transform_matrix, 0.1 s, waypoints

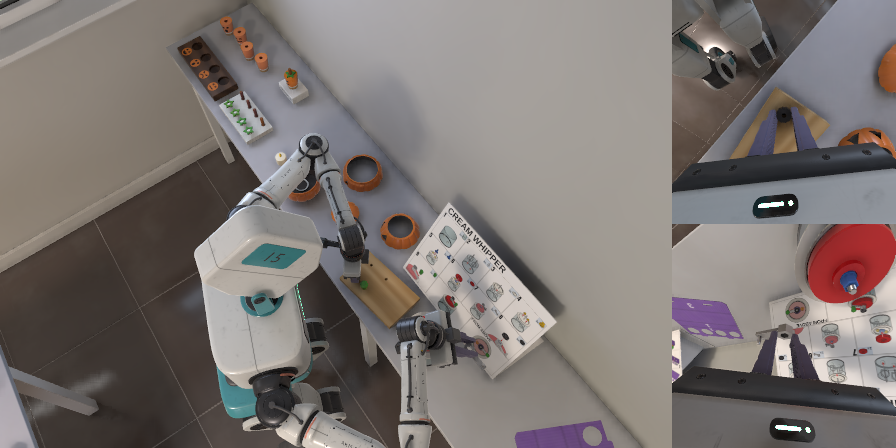R 544 -184 996, 60 -10 -79, 18 98 1, 25. L 314 151 858, -1 1 -100, 32 95 1, 27. Base. Camera 227 -503 2479, 4 46 -89, 97 -24 -8
right matrix: -0.777 0.178 0.604 0.544 0.145 0.984 -0.104 -0.184 -0.613 0.007 -0.790 0.996; gripper: 0.025
left matrix: -0.948 0.317 -0.006 0.314 0.317 0.948 0.009 0.151 0.009 0.007 -1.000 0.858; gripper: 0.027
base: 0.000 0.000 0.000

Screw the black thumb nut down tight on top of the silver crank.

right matrix: -0.775 0.225 0.591 0.525 0.184 0.974 -0.131 -0.165 -0.605 0.007 -0.796 1.007; gripper: 0.018
left matrix: -0.948 0.320 0.000 0.314 0.320 0.948 0.000 0.151 0.000 0.000 -1.000 0.859; gripper: 0.025
